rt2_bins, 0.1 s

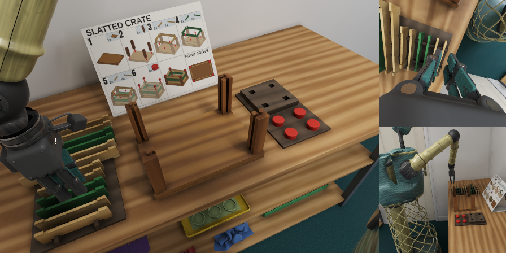R 576 228 967, 0 -1 -100, -97 25 0, 16. Base. Camera 213 162 1361, 60 -37 -71, -60 -79 -9

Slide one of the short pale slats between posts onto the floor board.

0 129 134 113 128 128 128 217 128 128 128
